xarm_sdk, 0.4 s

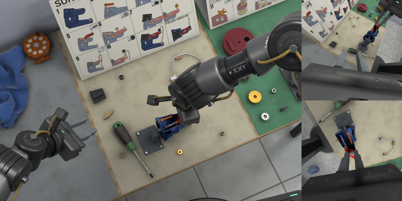R 460 -12 156, 1 0 -100, 100 -10 1, 16. L 504 248 213, 24 -66 -71, -94 -34 0, 30. Base. Camera 152 192 1372, 29 -10 -95, -36 -93 -1
right.set_servo_cartesian([459.5, -11.7, 156.3, 179.7, 0.0, 84.4])
right.set_gripper_position(126)
left.set_servo_cartesian([503.7, 247.9, 212.8, -179.6, -44.9, -70.2])
left.set_gripper_position(231)
base.move(0.0, 0.0, 0.0)

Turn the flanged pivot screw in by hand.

right.set_servo_cartesian([459.4, -12.1, 155.9, 180.1, 0.3, 139.2])
left.set_servo_cartesian([503.7, 247.6, 213.0, -179.6, -44.8, -70.2])
